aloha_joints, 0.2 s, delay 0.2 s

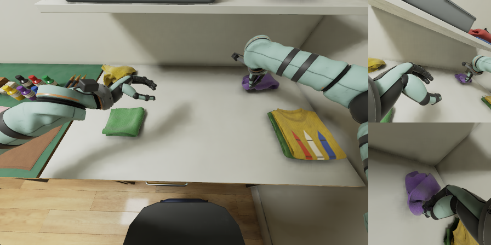R joints 91 58 -71 81 94 -117 143, 662 -305 844, 0 0 -100, 47 -88 0, 0, tips 12 35 104, 18 41 105, 4 31 101. L joints 48 73 -26 135 63 -46 120, 497 98 960, 7 -90 -44, -100 -8 0, 36, tips 12 -15 104, 17 -63 106, 3 -64 105. Torso joints 133. Base. Head 0 41. Camera 219 0 1224, 54 0 -84, 0 -100 0
[0.845, 1.271, -0.457, 2.364, 1.108, -0.795, 2.087, 0.44, 0.012, -0.015, 0.104, 0.017, -0.063, 0.106, 0.003, -0.064, 0.105, 1.596, 1.011, -1.244, 1.410, 1.634, -2.049, 2.500, 0.00, 0.012, 0.035, 0.104, 0.018, 0.041, 0.105, 0.004, 0.031, 0.101, 0.133, 0.000, 0.000, 0.000, 0.001, 0.722]

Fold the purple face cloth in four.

[0.846, 1.270, -0.457, 2.364, 1.107, -0.796, 2.088, 0.44, 0.012, -0.015, 0.104, 0.017, -0.063, 0.106, 0.003, -0.064, 0.105, 1.599, 1.068, -1.221, 1.655, 1.641, -2.044, 2.452, 0.00, 0.019, 0.073, 0.077, 0.013, 0.013, 0.086, 0.005, 0.024, 0.097, 0.133, 0.000, 0.000, 0.000, 0.000, 0.722]
